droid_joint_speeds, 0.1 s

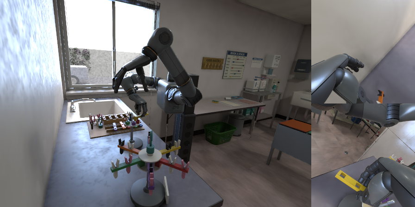R joints 105 9 -67 79 127 -63 -42, 347 299 188, -5 5 -100, -62 78 7, 19, tips 16 29 124, 25 64 125, 6 64 125, -13 42 56. L joints 30 100 19 74 93 -101 -5, 441 606 414, 0 0 -100, -100 0 0, 96, tips 17 13 122, 29 -106 123, 6 -107 125, -18 -107 121. Torso joints 606. Base. Camera 503 1210 535, -25 -93 -28, -97 25 6

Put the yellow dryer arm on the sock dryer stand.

[0.12, 0.10, 0.11, 0.00, 0.14, -0.14, -0.06, 0.72, 0.000, 0.000, 0.000, 0.000, 0.000, 0.000, 0.000, 0.000, 0.000, 0.000, -0.005, 0.017, -0.01, 0.00, 0.01, 0.01, -0.01, 0.00, 0.00, 0.00, 0.000, 0.000, 0.000, 0.000, 0.000, 0.000, 0.000, 0.000, 0.000, 0.000, 0.000, 0.000, 0.001, 0.000, 0.000, 0.00]
